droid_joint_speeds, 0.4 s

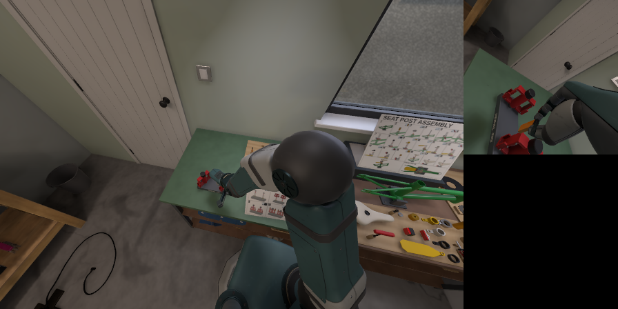R joints -58 27 134 -28 -14, 311 419 175, 22 9 -97, 35 92 17, 2, tips 15 35 124, 16 59 126, 6 45 63. Torso joints 713. Base. Head 25 52. Camera 8 205 858, 56 26 -79, 42 -91 0

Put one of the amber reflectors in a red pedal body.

[0.02, 0.31, 0.12, -0.71, -0.04, 1.00, 0.000, 0.000, 0.000, 0.000, 0.000, 0.000, 0.000, 0.000, 0.000, 0.000, 0.000, 0.000, 0.000, 0.00, 0.00]
